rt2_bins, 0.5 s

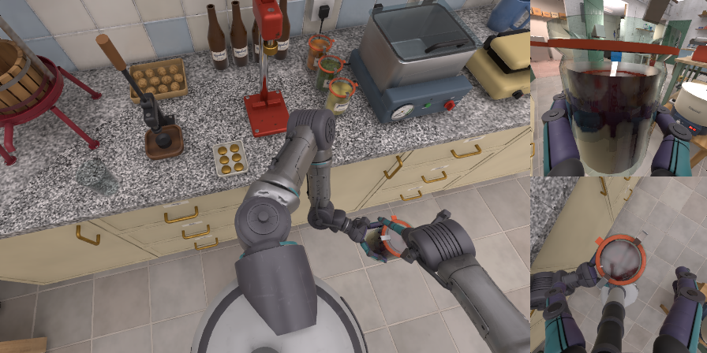R 306 125 214, 29 23 -93, 59 -81 -1, 83, tips 0 -60 90, 8 59 91, -8 59 91. L 315 136 101, 78 -62 -9, -63 -78 0, 76, tips 0 38 97, 8 -50 96, -8 -49 96. Camera -4 62 762, 10 44 -89, 97 -23 0

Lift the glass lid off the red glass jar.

0 133 131 113 128 128 128 0 128 135 131 128 122 131 128 122 131 132 127 128 121 113 128 67 128 128 128 128 128 128 128 128 128
